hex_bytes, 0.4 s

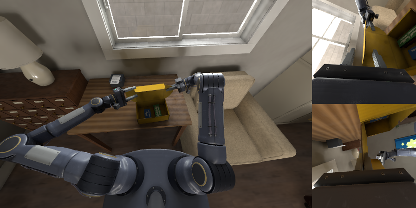R 84 569 540, -93 34 -13, 8 -14 -99, 2. L -135 497 447, 82 13 56, 5 96 -29, 50. Base. Head 0 54. Camera 1503, 0 81 58, 100 0 0

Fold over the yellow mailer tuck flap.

800800800800800800FFF8027F8ADF8008008008C7800800800800800
